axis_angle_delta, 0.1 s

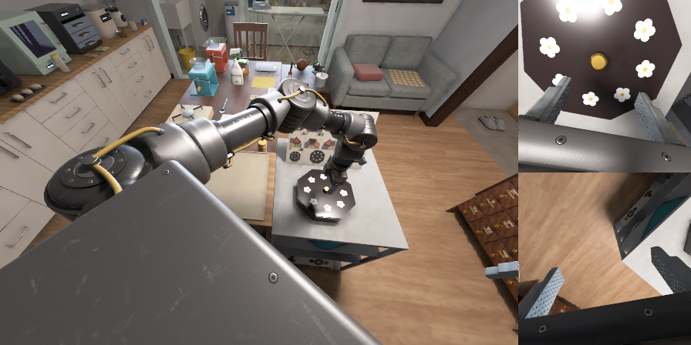R 454 -344 364, 0 0 -100, 0 100 0, 110. L 602 90 149, 1 0 -100, -82 -57 -1, 80. Base. Head 41 54. Camera 106 48 770, 44 39 -81, 66 -75 0

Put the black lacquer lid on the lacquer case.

right position: 0.0 0.0 0.0; rotation: -0.61 -0.79 -0.05 0.1
left position: -4.5 1.6 4.2; rotation: -0.02 1.00 0.07 0.4
